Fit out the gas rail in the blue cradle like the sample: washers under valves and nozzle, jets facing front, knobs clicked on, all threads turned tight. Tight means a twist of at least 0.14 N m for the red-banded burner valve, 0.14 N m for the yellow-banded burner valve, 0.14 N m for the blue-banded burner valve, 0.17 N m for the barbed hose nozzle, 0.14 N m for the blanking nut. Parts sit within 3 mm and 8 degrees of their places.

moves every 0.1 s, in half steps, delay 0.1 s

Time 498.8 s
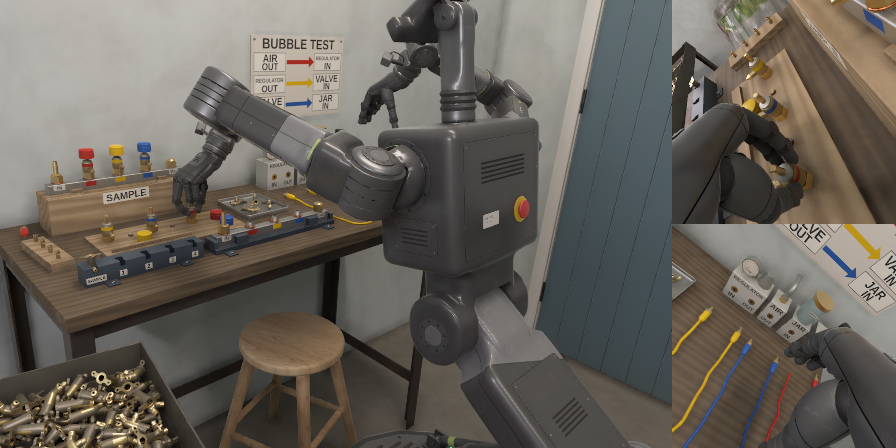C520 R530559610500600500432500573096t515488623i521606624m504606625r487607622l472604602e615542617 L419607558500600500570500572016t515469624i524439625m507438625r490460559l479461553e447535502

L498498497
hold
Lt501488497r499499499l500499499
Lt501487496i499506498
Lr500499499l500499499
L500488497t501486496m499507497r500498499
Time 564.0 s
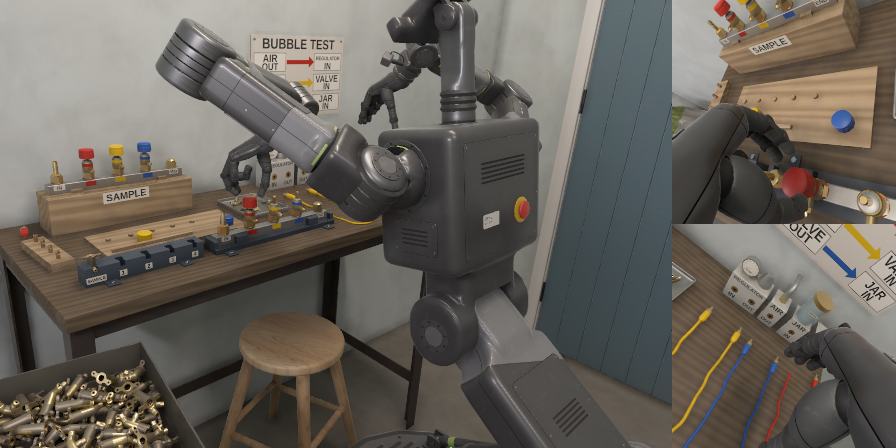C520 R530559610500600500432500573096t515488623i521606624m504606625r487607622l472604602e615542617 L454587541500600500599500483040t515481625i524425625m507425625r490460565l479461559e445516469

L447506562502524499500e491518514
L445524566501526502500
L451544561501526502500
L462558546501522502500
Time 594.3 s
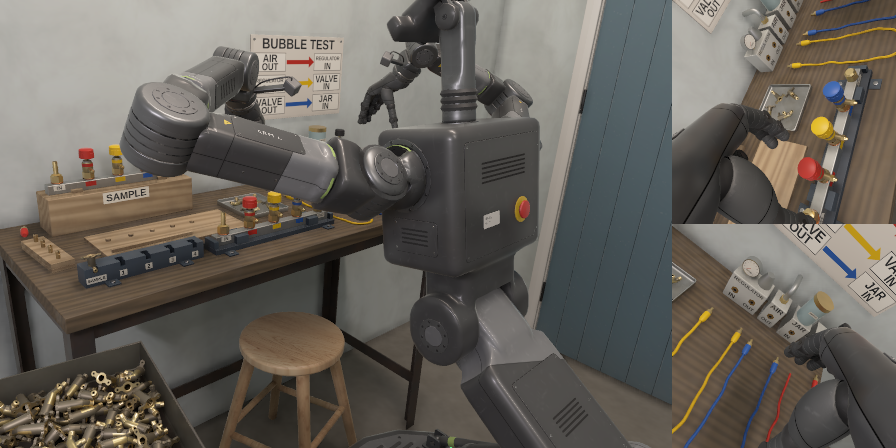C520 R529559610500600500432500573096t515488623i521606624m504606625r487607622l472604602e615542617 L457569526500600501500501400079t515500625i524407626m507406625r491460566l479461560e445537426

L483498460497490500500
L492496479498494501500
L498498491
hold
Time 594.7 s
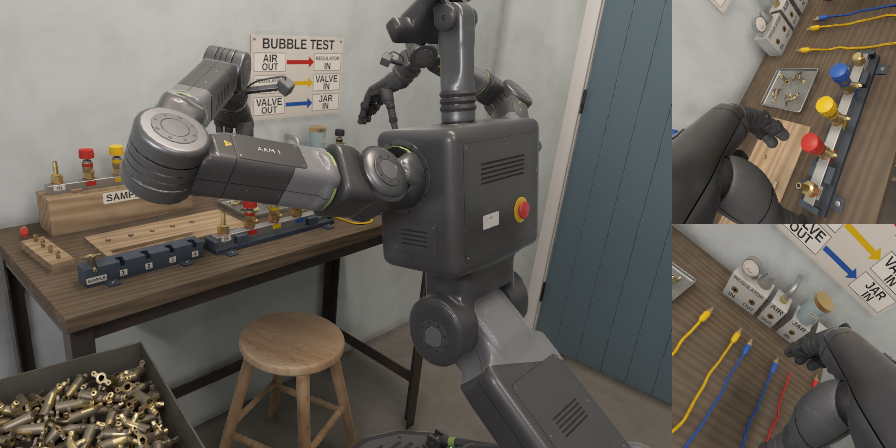C520 R529559610500600500432500573096t515488623i521606624m504606625r487607622l472604602e614542617 L455569520500600500505500400079t515501625i523406626m507406625r491460566l479461560e446542422

hold
hold
hold
hold
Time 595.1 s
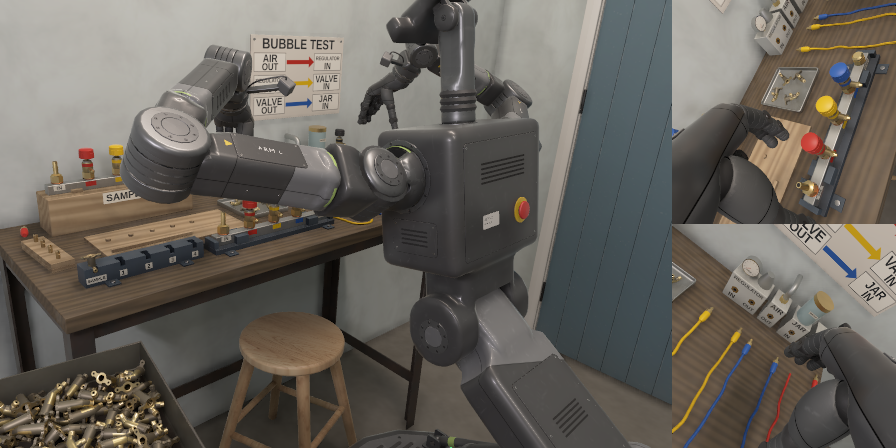C520 R529559610500600500432500573096t515488623i521606624m504606625r487607622l472604602e614542618 L455569520500600499505499400079t515501625i523406626m507406625r491460566l479461560e446541422

hold
hold
hold
hold
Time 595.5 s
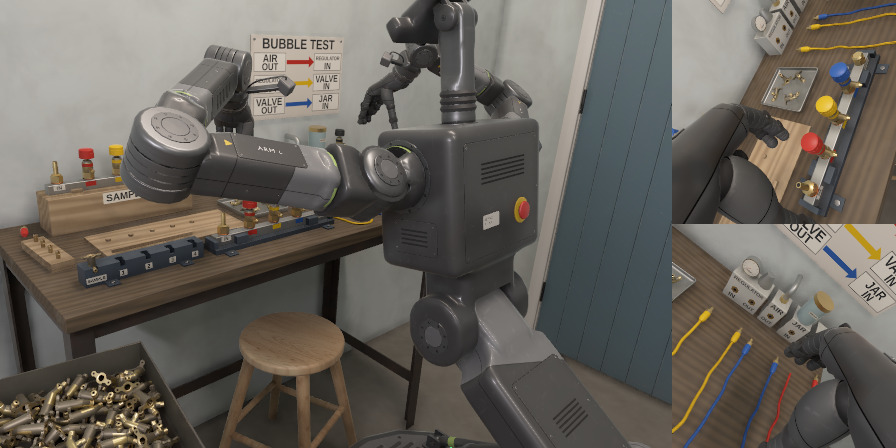C520 R529559610500600500432500573096t515488623i521606624m504606625r487607622l472604602e614542617 L455569520500600499505499400079t515501625i523406626m507406625r491460566l479461560e446541422

done
